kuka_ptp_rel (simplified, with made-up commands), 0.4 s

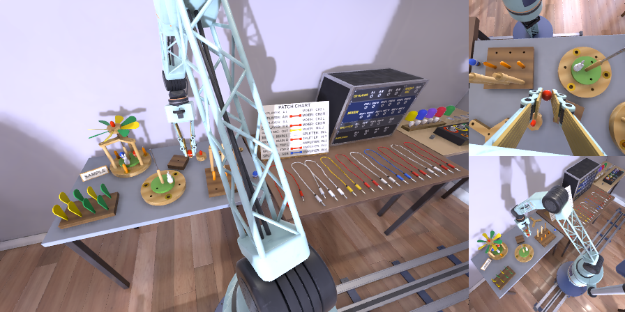R joints 25 38 100 2 56 -159, 669 -289 144, -21 13 -97, 72 69 -7, 25. Torso joints 42. Base. Camera 33 143 722, 48 -60 -64, -78 -62 0

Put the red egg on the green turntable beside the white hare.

PTP_REL {A1 -7.97, A2 1.03, A3 -1.27, A4 1.56, A5 0.58, A6 -3.67}
GRIP(18.9)
